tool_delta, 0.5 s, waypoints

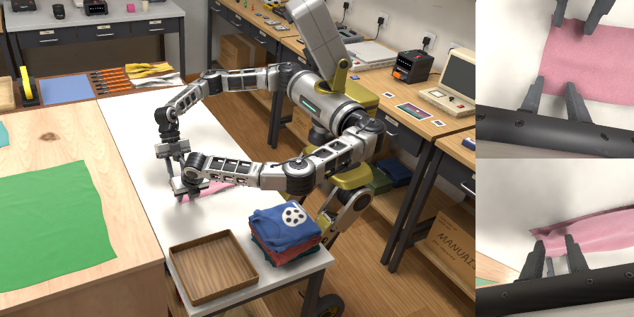R -157 878 1103, 22 86 -47, 90 0 44, 32. L -121 890 1014, -19 90 39, 90 0 44, 33. Base. Camera 1767, 3 58 81, 100 -5 0

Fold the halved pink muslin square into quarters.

R500500500500500500500 L498503506499499500503 B500500500
